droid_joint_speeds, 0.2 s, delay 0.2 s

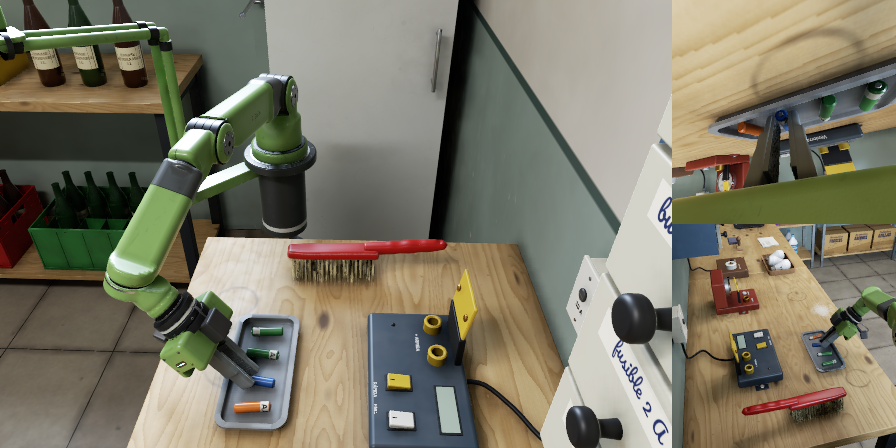R joints 56 76 32 -112 -92 104, 451 -403 9, 52 38 -77, -59 81 0, 12. Camera 896 -649 654, -59 55 -59, 68 73 0

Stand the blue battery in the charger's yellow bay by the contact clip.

[-0.01, -0.06, 0.03, 0.01, -0.03, 0.04, 1.00]
